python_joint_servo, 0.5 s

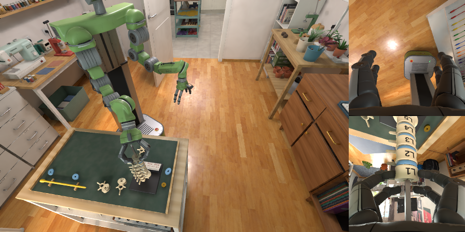R joints 14 15 49 63 16 -102 -41, 686 -420 244, 57 -42 -71, 59 81 0, 38, tips 18 -26 131, 18 28 131, -18 20 128, -18 -20 128. L joints 0 -27 89 49 56 -143 146, 469 195 94, 0 0 -100, 0 -100 0, 126, tips 18 74 147, 18 -74 147, -18 -74 147, -18 74 147. Torso joints 626. Base. Camera 1051 -551 877, -47 51 -72, 77 63 -6
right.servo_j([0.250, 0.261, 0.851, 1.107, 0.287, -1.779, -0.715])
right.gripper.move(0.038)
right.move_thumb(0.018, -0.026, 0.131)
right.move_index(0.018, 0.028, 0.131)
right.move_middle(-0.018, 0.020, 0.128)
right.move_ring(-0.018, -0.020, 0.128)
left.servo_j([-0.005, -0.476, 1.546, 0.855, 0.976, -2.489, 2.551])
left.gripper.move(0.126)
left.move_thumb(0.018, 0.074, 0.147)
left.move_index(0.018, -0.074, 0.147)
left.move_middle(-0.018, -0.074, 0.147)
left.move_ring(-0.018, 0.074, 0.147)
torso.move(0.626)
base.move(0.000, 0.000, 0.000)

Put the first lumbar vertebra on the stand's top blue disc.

right.servo_j([0.248, 0.257, 0.851, 1.110, 0.285, -1.778, -0.714])
right.gripper.move(0.040)
right.move_thumb(0.018, -0.027, 0.131)
right.move_index(0.018, 0.029, 0.131)
right.move_middle(-0.018, 0.022, 0.128)
right.move_ring(-0.018, -0.022, 0.128)
